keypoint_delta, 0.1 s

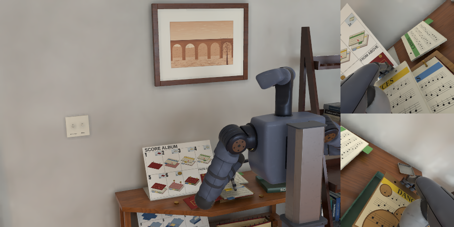R 589 819 2076, -6 100 4, -11 -5 99, 96, tips 15 -23 117, 21 115 118, 5 115 121, -12 115 117, -27 105 102. L 297 807 1922, -4 100 7, 33 8 -94, 96, tips 16 27 114, 21 -114 119, 4 -113 122, -12 -114 117, -28 -106 101. Base. Camera 886, -1 20 98, 100 3 0

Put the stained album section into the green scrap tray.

R496510501507499498507501498t498506502i500490503m499495501r500495502l499502498 L510501502t498499501i501510504m500508502r499503501l500500500 B500500500
